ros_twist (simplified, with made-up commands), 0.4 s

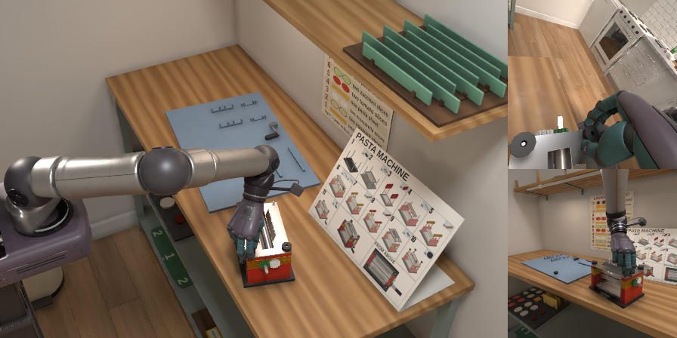R 509 -191 132, 1 0 -100, -78 -62 0, 18, tips 14 30 124, 24 62 125, 6 64 125, -10 42 56, -22 41 51. Base. Camera 64 -1123 1290, 33 68 -65, 89 -45 -1

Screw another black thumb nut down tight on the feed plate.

twist: {linear: {x: -0.003, y: -0.002, z: -0.002}, angular: {x: 0.02, y: 0.00, z: -2.01}}
gripper: {position: 0.003}
thumb: {thumb_x: -0.001, thumb_y: -0.013, thumb_z: 0.007}
index: {index_x: 0.001, index_y: 0.006, index_z: 0.003}
middle: {middle_x: 0.001, middle_y: 0.003, middle_z: 0.005}
ring: {ring_x: 0.000, ring_y: 0.000, ring_z: 0.000}
little: {little_x: 0.000, little_y: 0.000, little_z: 0.000}
cmd_vel: {linear: {x: 0.000, y: 0.000}, angular: {z: 0.000}}
